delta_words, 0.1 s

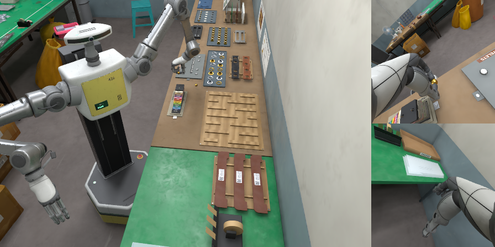R -510 948 560, 0 100 0, 62 0 -78, 104, tips 9 -10 133, 25 112 135, 7 113 135, -11 113 131. L -69 1043 1645, 0 100 1, 99 0 -13, 5, tips 17 -34 122, 19 -63 123, 7 -47 74, -11 -44 66. Base. Camera 1139, -1 68 73, 100 2 0

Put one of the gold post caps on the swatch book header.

R near 1 tipaway 0 L right 3 up 18 near 63 tipaway 0 close 5t500492498i501507497m500500497r500499497 B500500500
